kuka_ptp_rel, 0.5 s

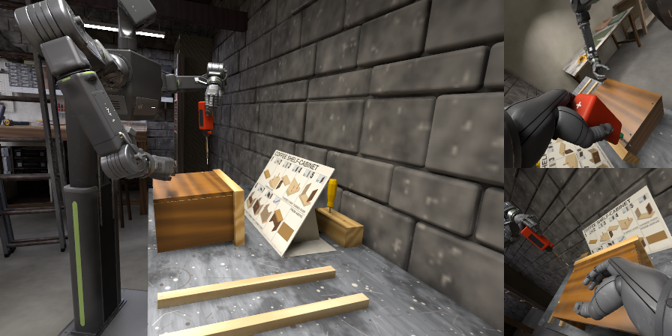R joints -52 108 -12 105 21 62 111, 283 -279 248, -47 85 -22, 88 45 -13, 30, tips 12 18 104, 18 61 105, 3 61 106, -10 62 102, -23 63 92. L joints 98 46 -87 130 100 -55 2, 362 24 403, -2 -3 -100, -14 99 -2, 30, tips 35 -19 102, 15 -66 105, 4 -58 104, -9 -36 47, -18 -35 42. Torso joints 842. Base. Camera 605 -1073 406, -6 98 -19, 100 7 5

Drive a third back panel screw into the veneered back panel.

R: PTP_REL {A1 0.04, A2 -0.03, A3 -0.06, A4 0.11, A5 -0.01, A6 -0.11, A7 -0.08}
L: PTP_REL {A1 -0.84, A2 -4.75, A3 0.01, A4 -1.87, A5 0.27, A6 -0.26, A7 -2.32}
L: GRIP(15.3)
